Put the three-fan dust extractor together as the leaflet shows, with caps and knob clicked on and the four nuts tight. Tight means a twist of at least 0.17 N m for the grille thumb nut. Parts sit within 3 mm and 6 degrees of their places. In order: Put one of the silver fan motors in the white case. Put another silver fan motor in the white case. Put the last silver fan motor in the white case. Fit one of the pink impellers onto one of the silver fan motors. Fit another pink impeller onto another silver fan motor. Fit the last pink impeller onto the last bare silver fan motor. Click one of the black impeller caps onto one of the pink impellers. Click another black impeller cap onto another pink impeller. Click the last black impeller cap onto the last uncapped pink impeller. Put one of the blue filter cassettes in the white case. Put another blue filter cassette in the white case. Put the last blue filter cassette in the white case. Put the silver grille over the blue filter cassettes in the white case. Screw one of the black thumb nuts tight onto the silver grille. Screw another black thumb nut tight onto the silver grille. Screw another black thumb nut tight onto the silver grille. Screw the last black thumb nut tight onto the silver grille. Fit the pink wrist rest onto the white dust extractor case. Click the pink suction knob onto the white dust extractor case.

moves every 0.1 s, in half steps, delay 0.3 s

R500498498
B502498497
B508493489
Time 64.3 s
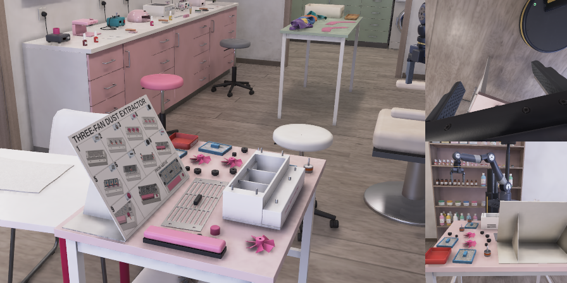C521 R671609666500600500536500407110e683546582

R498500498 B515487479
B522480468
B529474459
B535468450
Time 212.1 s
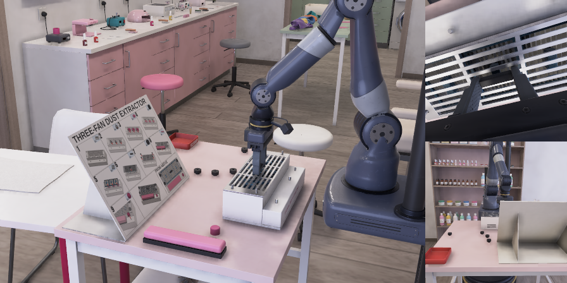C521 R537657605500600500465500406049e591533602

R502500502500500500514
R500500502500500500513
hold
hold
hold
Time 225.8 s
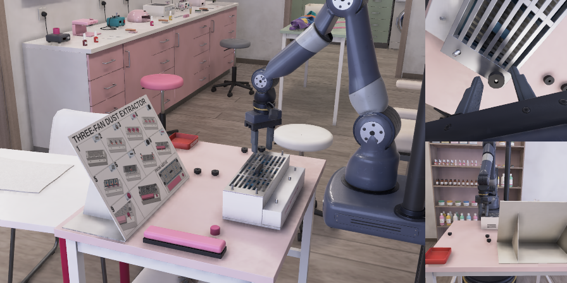C521 R542656642500600500428500431046e591534615

R502500500500392498500
R502500500500390498500
R500500500500388500500
R500498500500390500500
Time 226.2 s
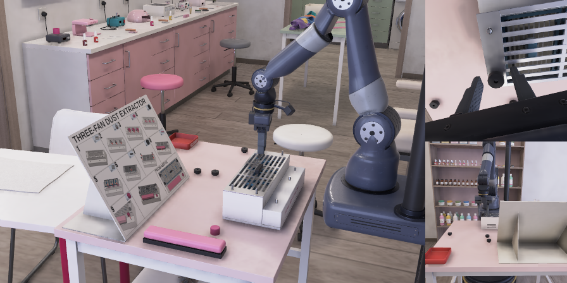C521 R542656642500600500491500400046e591534615

R502498500500392500500
R500500500500394500468
R500500502500412500500
R500500502500444500500
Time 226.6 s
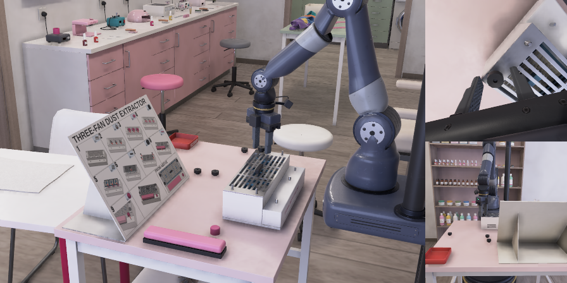C521 R542656642500600500575500434046e591534615

R502498500500512500500
R502500500500578500500
R502500500500606500500
R502500500500612500500
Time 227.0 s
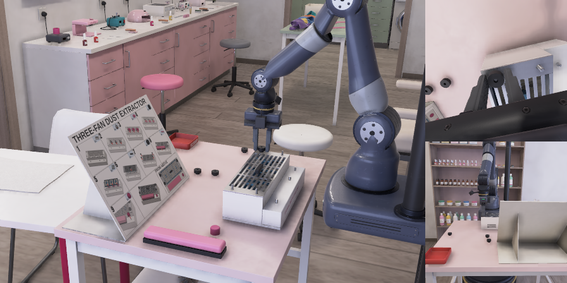C521 R542656643500600500593500463024e591534615

R502500500500612500500
R502500500500610500500
R502500500500612500500
R502500500502612500500
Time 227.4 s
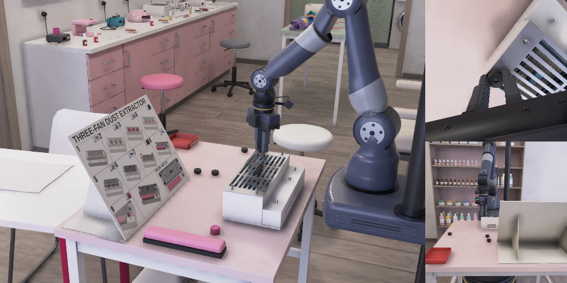C521 R542656643500600500547500412023e591534615

R502500500502610500500
R502500500500610500500
R502500498500610502500
R502500498500612502500
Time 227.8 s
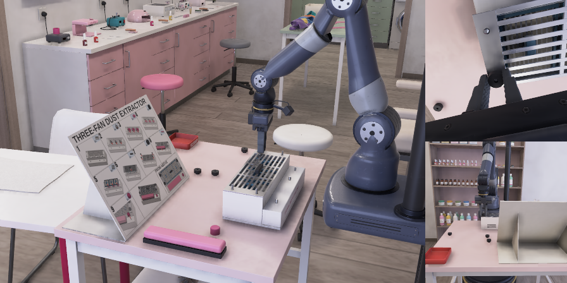C521 R542656643500600500465500406023e591534615

R502500500500610500500
R502500500500610500500
R502500500500612500500
R502500500500612500500
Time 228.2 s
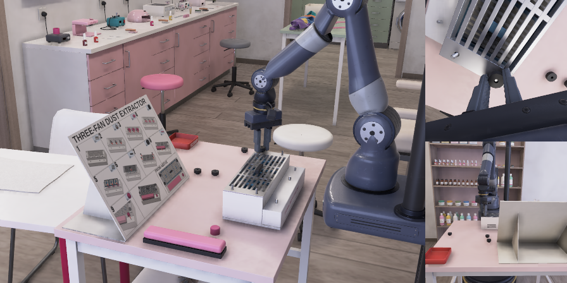C521 R542656643500600500404500473022e591534615

R502500500500610500500
R502500500500610500500
R502500500500612502500
R502500500500612502500
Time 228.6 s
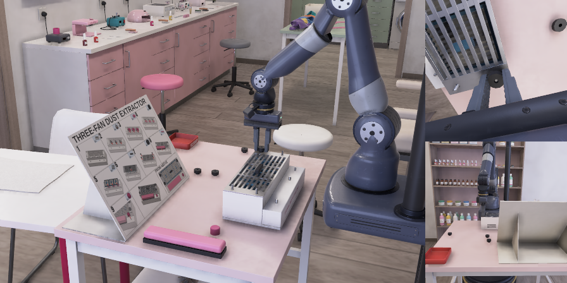C521 R542656643500600500410500544022e591534615

R502500500502610500500
R502500500502604500500
R502500500500566500500
R502500500500524500500
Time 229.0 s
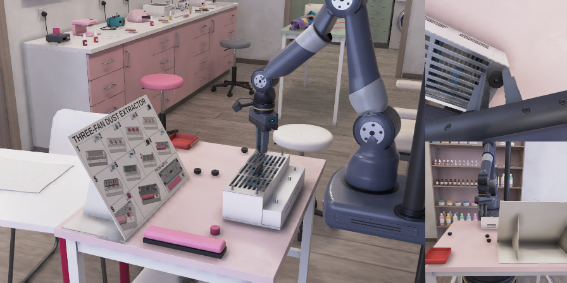C521 R542656643500600500473500596022e591534615

hold
hold
R502500500500498500514
R502500500500500500508
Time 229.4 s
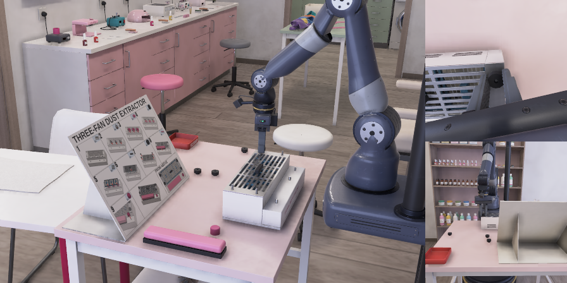C521 R542656643500600500512500599022e591534615

R502500500500500500500
hold
R502498500500492500516
R502498500500454500500
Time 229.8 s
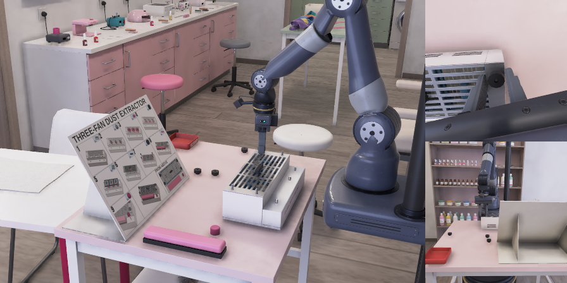C521 R542656643500600500512500599030e591534615

R500500500500412500500
R500500500500394500500
R500498500500390500500
R502498500500390500500
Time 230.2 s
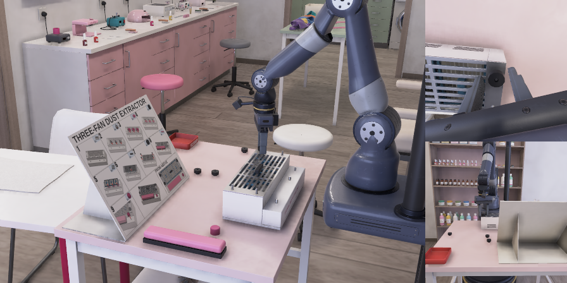C521 R542656642500600500488500599045e591534615

R502500500500390500500
R500500500500388500500
R500500502500390500500
R500500502500390498500
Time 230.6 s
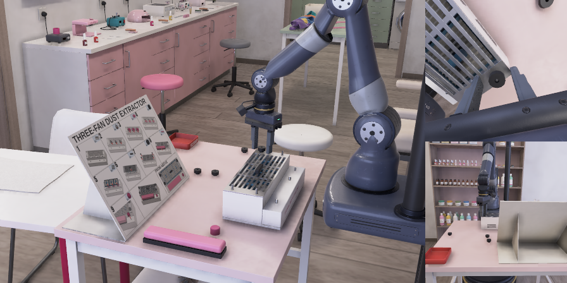C521 R542656642500600500413500550046e591534615

R502500500500390498500
R502498500500390500500
R502498500498392500500
R500500500500390498500
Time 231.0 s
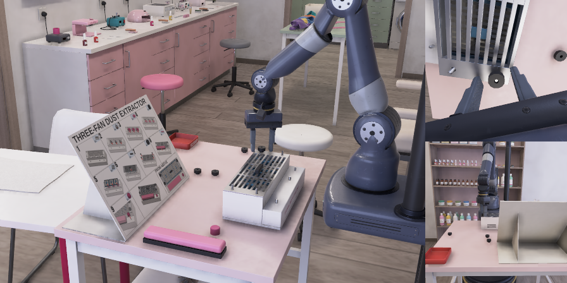C521 R542656642500600500405500469046e591534615

R500500500500390500500
R500500500500390500500
R502498502500390500500
R502500500500390500500
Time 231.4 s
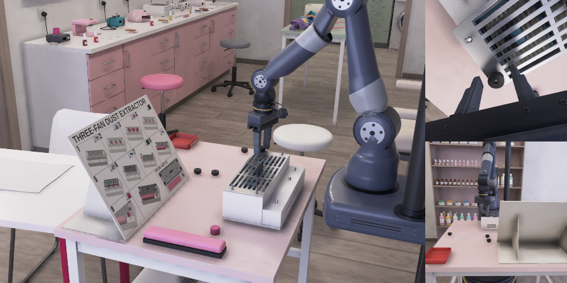C521 R542656642500600500459500409046e591534615

R502500500500392500500
R500500500500390498500
R500498500500388498500
R500498500500390500500
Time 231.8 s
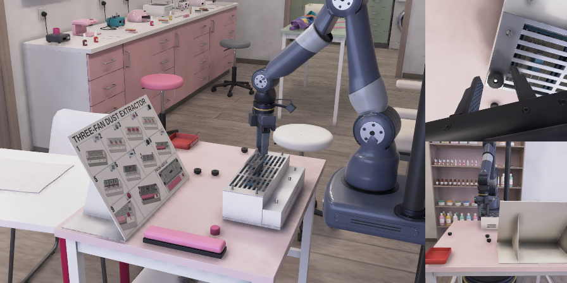C521 R542656642500600500539500408046e591534615

R502500502500394500467
R502500502500412500500
R500500500500444500500
R500500500500514500500
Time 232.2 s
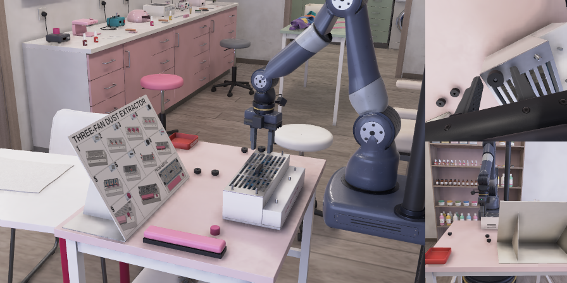C521 R542656642500600500590500457046e591534615

R502500500500578500500
R502500500500606502500
R502500500500610502500
R502500500500612500500
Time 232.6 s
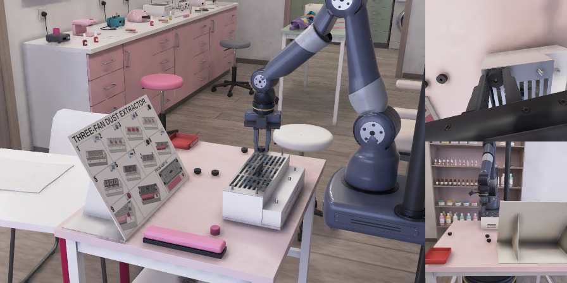C521 R542656642500600500593500462023e591534615

R502500500500612500500
R504500499500610500500
R504500499500612500500
R504500499500612500500
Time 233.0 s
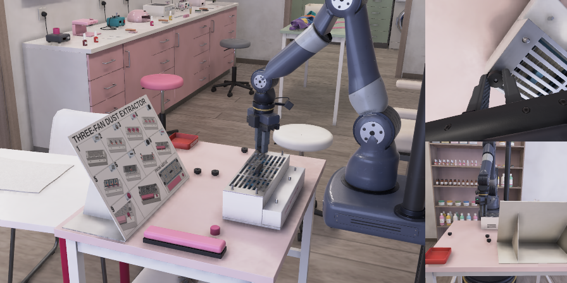C521 R541656643500600500543500410022e591534615

R504500499500612500500
R504500497500612500500
R504500497500610500500
R504500497500610502500
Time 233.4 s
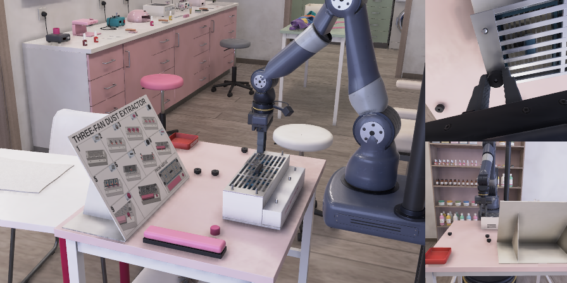C521 R541656643500600500452500412022e591534615

R504500497500612502500
R502500498500612500500
R502500498500612500500
R502500498500610500500
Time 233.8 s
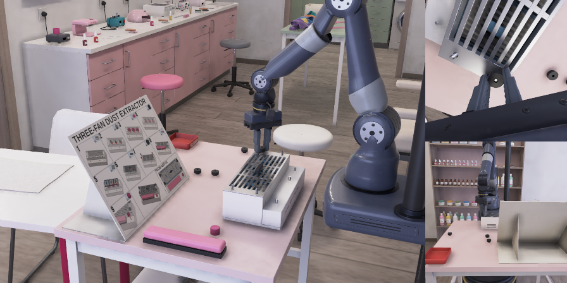C521 R542656643500600500403500476022e591534615

R502500498500612502500
R502500498500610502500
R502500498500612502500
R502500498500610502500
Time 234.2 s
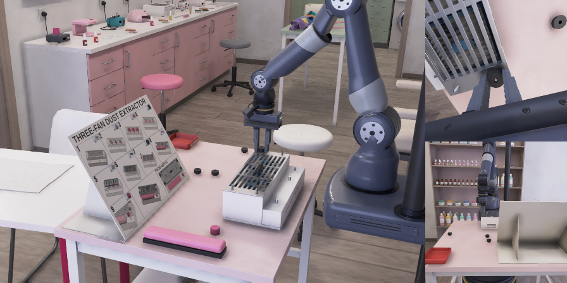C521 R542656643500600500412500547022e591534615

R502500498500604502500
R500500498500564500500
R500500498500522500500
hold
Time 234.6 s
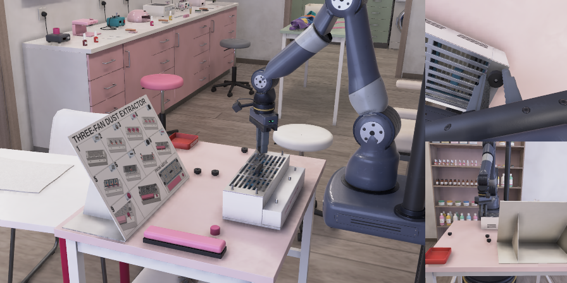C521 R542656643500600500484500599022e591534615

hold
R500500498500500500515
R500500498500500500508
hold
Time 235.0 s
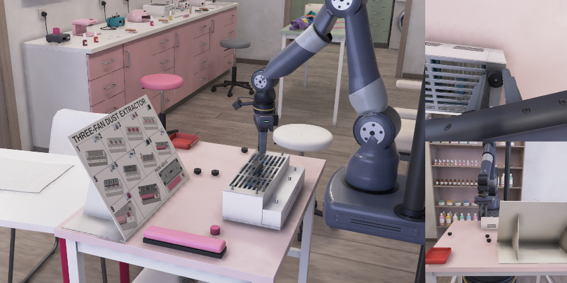C521 R542656643500600500494500600022e591534615

hold
R502498502500492500516
R502498502500454500500
R500500500500412500500
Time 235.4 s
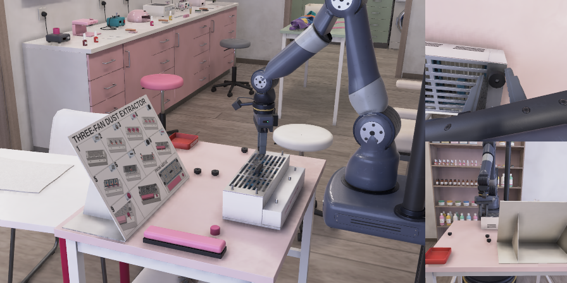C521 R542656642500600500495500600030e591534615

R500500500500394500500
R502500500500390500500
R502498500500390500500
R500498500500390500500
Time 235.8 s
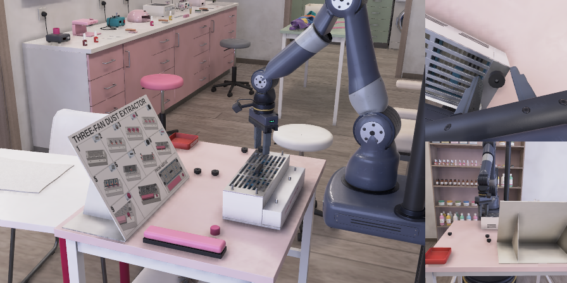C521 R542656642500600500443500582046e591534615

R500500500500392500500
R502500502500390500500
R502500502500390498500
R500500500500388498500
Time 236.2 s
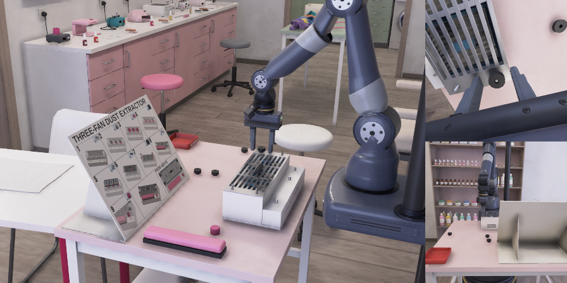C521 R542656642500600501401500514046e591534615

R500500500498388500500
R502498500498390500500
R502498500500390500500
R500500500500390500500
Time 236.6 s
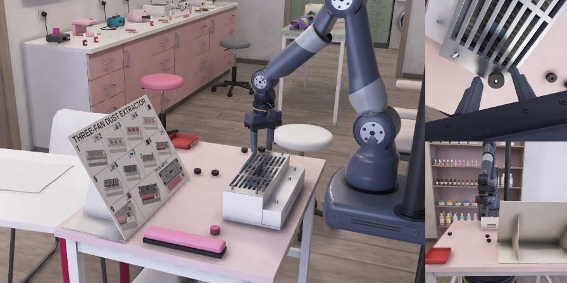C521 R542656642500600500423500436046e591534615

R500500500500392500500
R502500502500390500500
R502498500500390500500
R500498500500390500500
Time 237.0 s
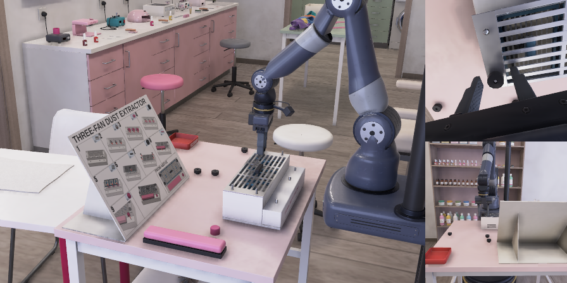C521 R542656642500600500495500400046e591534615

R500500500500390500500
R502500500500390500500
R502500500500390500500
R500500502500394500467
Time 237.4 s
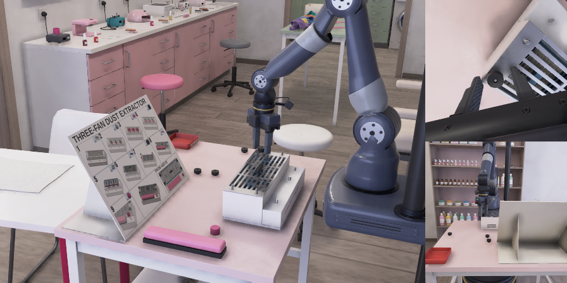C521 R542656642500600500571500430046e591534615

R500500502500414500500
R502498500500446500500
R502498500502512500500
R502500500500576500500
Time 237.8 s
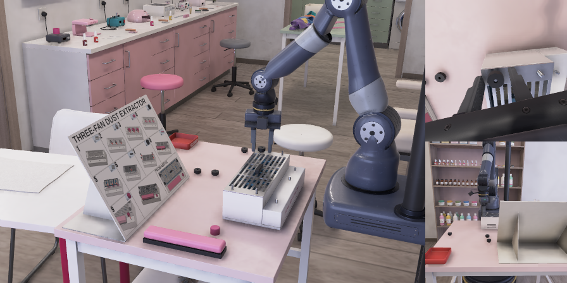C521 R542656643500600500600500498031e591534615

R502500500500604500500
R502500500500610500500
R502500500500610500500
R502500500500610500500
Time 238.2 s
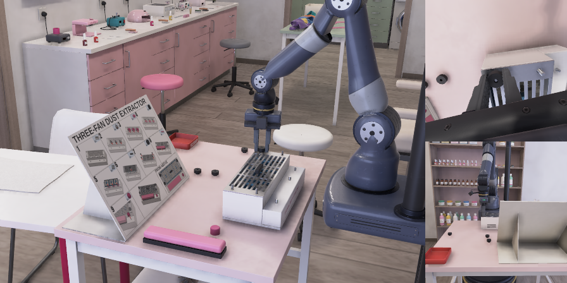C521 R542656642500600500592500460022e591534615

R502500500500610500500
R502500500502610500500
R502500500502608500500
R502500500502610500500
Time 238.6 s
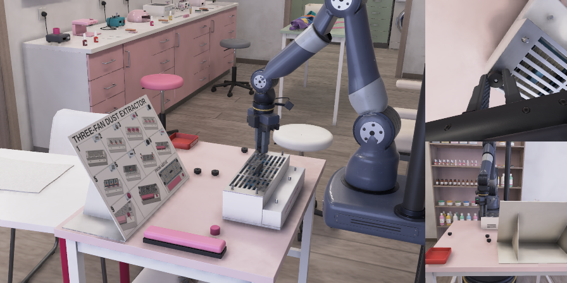C521 R542656643500600500532500405022e591534615

R502500500500610500500
R502500500502610500500
R502500498502610500500
R502500498500608500500
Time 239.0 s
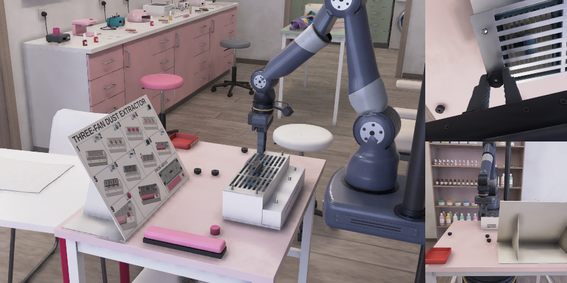C521 R542656643500600500452500412022e591534616

R502500498500610500500
R502500498500610500500
R502500498500608500500
R502500498500610502500
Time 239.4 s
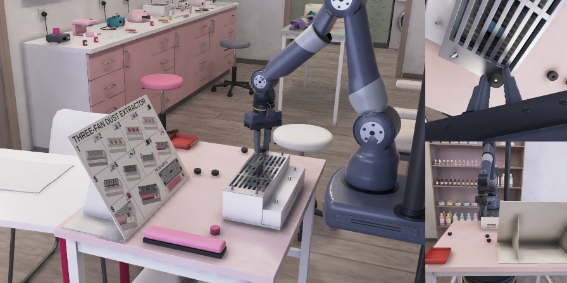C521 R542656643500600500406500466022e591534615

R502500498502612502500
R502500498500612500500
R502500498500610500500
R502500498500602500500
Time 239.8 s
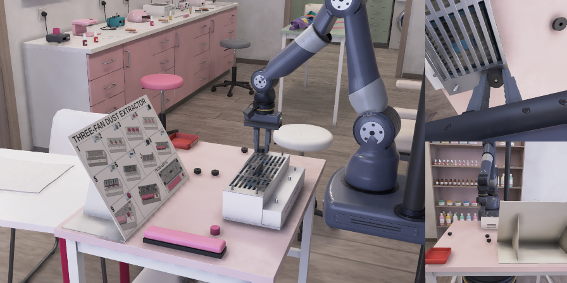C521 R542656643500600500416500555022e591534615

R500500498500564502500
R502500498500526500500
R502500498500508500500
hold
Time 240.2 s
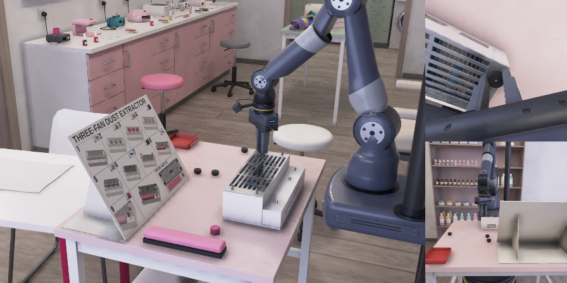C521 R542656643500600500468500595022e591534615

R502500498500502500515
R502500498500502500514
hold
hold
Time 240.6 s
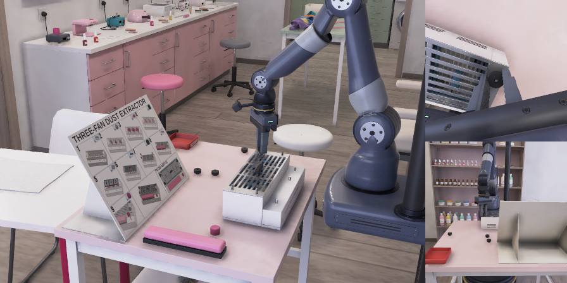C521 R542656643500600500471500596023e591534615

hold
hold
R500480502
R501460504
R498462516500492500500
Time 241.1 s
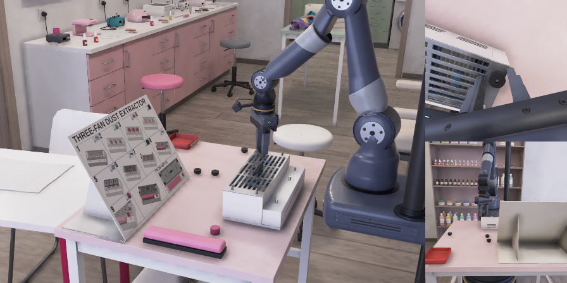C521 R542657642500600500471500596036e591534615

R495478533500482500500
R490496556500456500500
R489508573500428500506
R487514577500416500500
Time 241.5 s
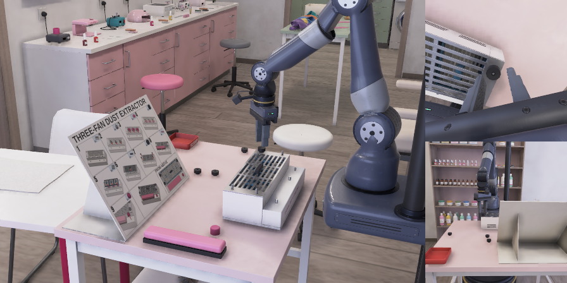C521 R541650646500600500465500594036e594533614

R488514571500416500500
R490514566500414500500
R489512562500414500500
R491512560500414500500
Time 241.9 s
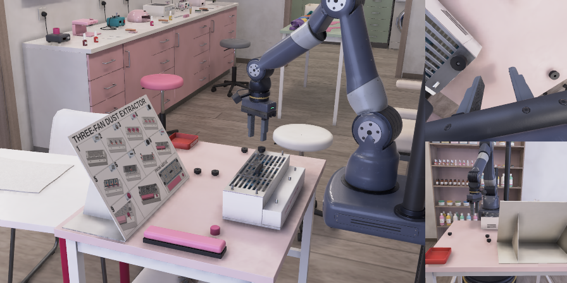C521 R539652660500600500424500565042e590535621

R491514558500414500500
R491516560502412500500
R491516560502414500500
R489518560500414500500
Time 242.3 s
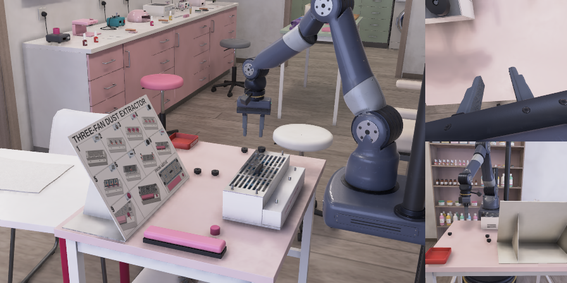C521 R536655674500600499400500506042e585540630

R489522562500416500500
R490532566500414500500
R489540562500420500500
R493546546500440500500
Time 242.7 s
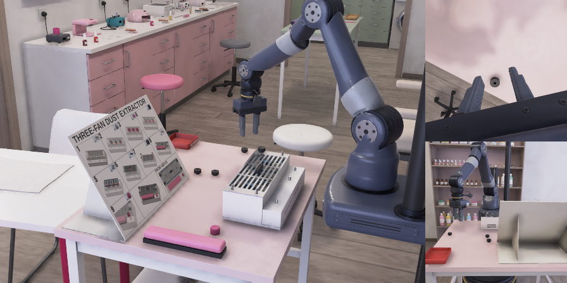C521 R534659687500600499417500444042e580546638

R496544527502464502500
R500528510502484502500
hold
hold
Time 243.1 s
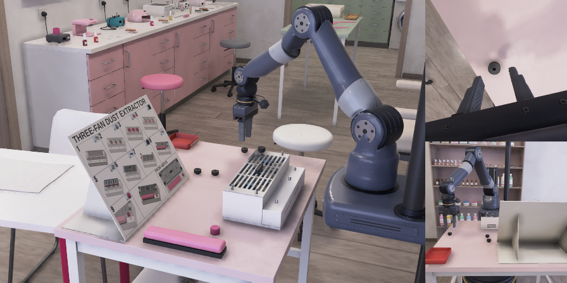C521 R532669699500600500457500410042e574556650

R502498500500500500500
hold
R502502498
R502514498
R502528498
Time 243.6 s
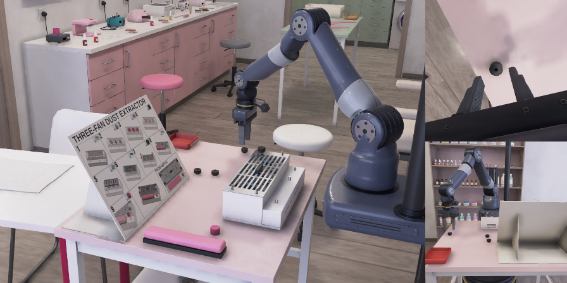C521 R532671700500600500459500409042e574557650

R502538500
R502538500
R502524500
hold
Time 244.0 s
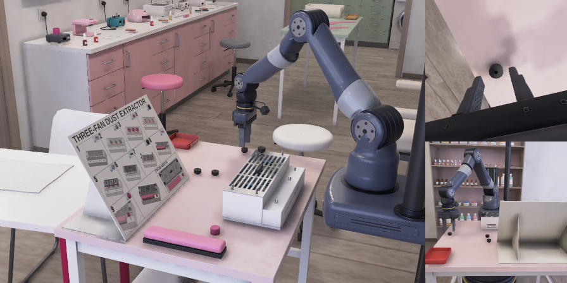C521 R532675699500600500459500409042e573560652

hold
hold
hold
hold
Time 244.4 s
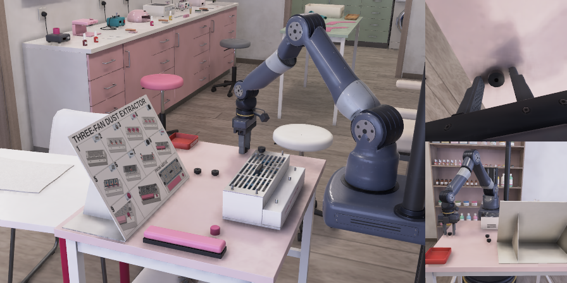C521 R532680699500600500459500409042e572561653

R502498498
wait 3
R500498498500500500471
hold
hold
R502500500
hold
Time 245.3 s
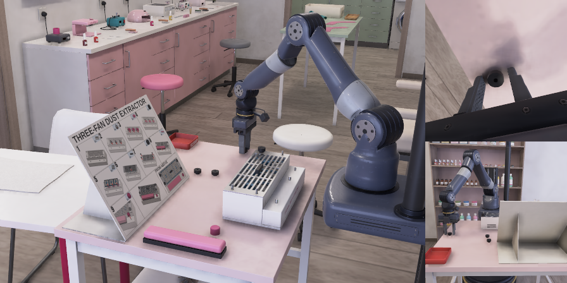C521 R532679699500600500459500409030e572561653

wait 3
R505482491500494500500
R511464478500486500500
R519452455500462500500
R525452440500442500500
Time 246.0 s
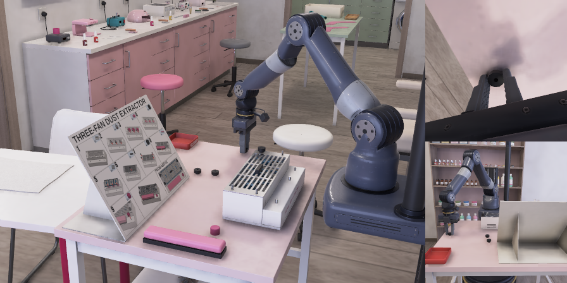C521 R532679699500600500459500409024e572561653

R518468457500456500500
R508488485
hold
hold
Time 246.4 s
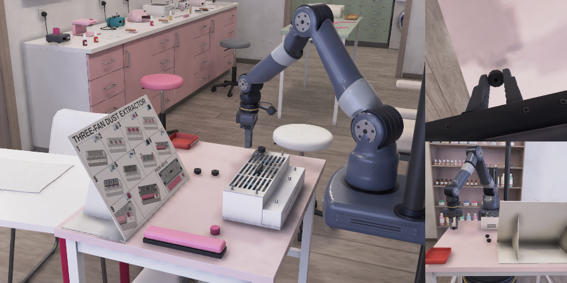C521 R536669689500600501489501401024e577551644

hold
R512486472500466500500
R524470444500432500500
R529464435500420500500
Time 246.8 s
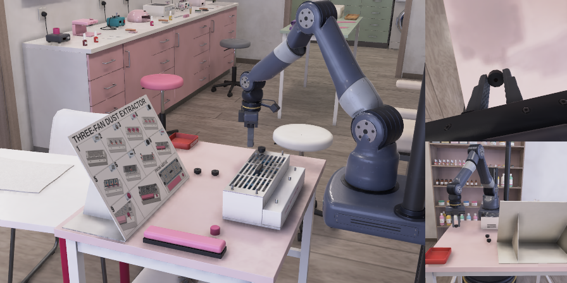C521 R536669689500600500491500400024e577551644

R527468439500420500500
R525470441498420500500
R525470441498420498500
R525470441500418498500
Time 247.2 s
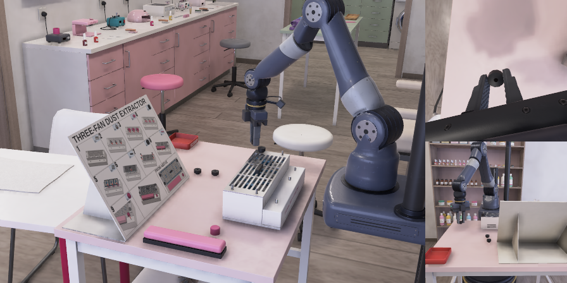C521 R541663678500600500539500408024e583543634

R525470441500420500500
R525470441498420500500
R525468440498420500500
R525468438500420500500
